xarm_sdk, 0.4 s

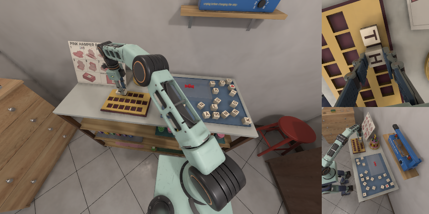R 506 481 886, 0 0 -100, 100 -3 0, 33. Base. Camera -7 144 1431, 59 7 -81, 12 -99 0
arm.set_servo_cartesian([506.3, 480.8, 885.6, 179.8, -0.2, 88.0])
arm.set_gripper_position(203)
base.move(0.0, 0.0, 0.0)

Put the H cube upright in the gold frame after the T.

arm.set_servo_cartesian([506.9, 480.5, 876.1, 179.9, -0.1, 88.0])
arm.set_gripper_position(168)
base.move(-0.1, -0.2, 0.0)
